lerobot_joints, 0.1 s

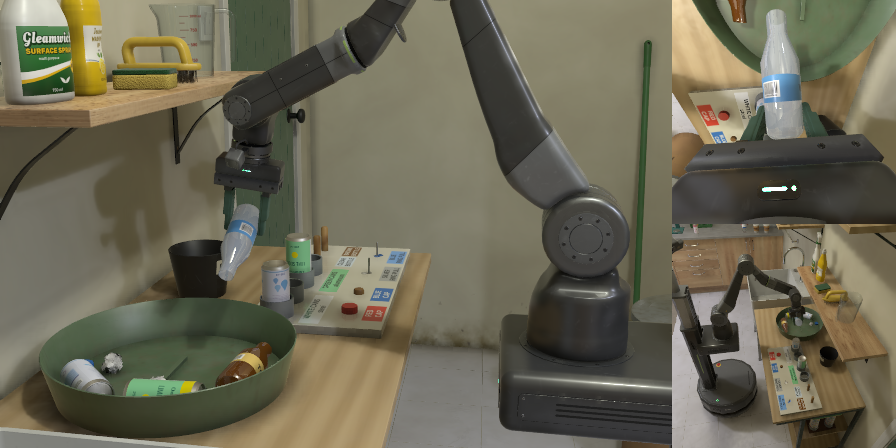R joints 3 37 79 -6 54 -94, 615 -110 213, 16 -9 -98, 98 9 15, 48. Torso joints 458. Base. Camera 189 1131 538, 20 -95 -24, -98 -21 -1
{"j1.pos": 2.7, "j2.pos": 36.9, "j3.pos": 79.4, "j4.pos": -5.9, "j5.pos": 54.4, "j6.pos": -94.3, "grip.pos": 44, "t1.pos": 458.2, "forward.pos": 0.0, "left.pos": 0.0, "turn_left.pos": 0.0}

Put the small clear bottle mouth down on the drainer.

{"j1.pos": 4.5, "j2.pos": 35.2, "j3.pos": 81.1, "j4.pos": -19.1, "j5.pos": 53.1, "j6.pos": -88.6, "grip.pos": 41, "t1.pos": 458.2, "forward.pos": 0.0, "left.pos": -0.1, "turn_left.pos": 0.0}
